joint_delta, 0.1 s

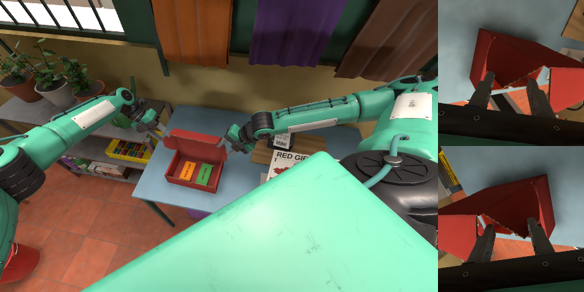R joints 59 75 -92 128 53 -37 116, 461 -265 203, 39 41 -82, -66 -50 -56, 48. L joints 77 4 -98 48 123 -77 0, 649 -67 206, -40 -42 -82, -46 -68 57, 48. Torso joints 809. Base. Head -30 54. Camera 120 -39 790, 51 -29 -81, -50 -87 0

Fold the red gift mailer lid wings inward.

R526530519514573488497515 L523490505476517472544515 B500500500
